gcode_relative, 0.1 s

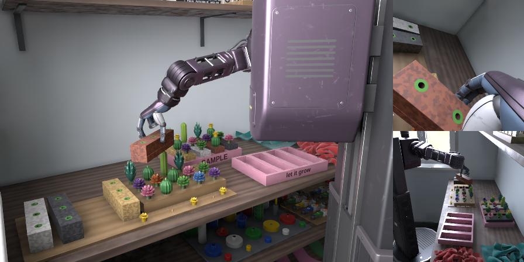R 390 -305 970, -3 0 -100, 98 -22 -3, 43, tips 13 11 105, 20 66 105, 6 66 105, -9 36 47, -18 35 43. Base. Camera 141 566 1227, 13 -96 -26, -99 -13 -2

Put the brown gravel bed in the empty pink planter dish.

G91 G1 X-11.2 Y-11.3 Z0.2 A-0.4 B0.0 C-3.8 S27.6
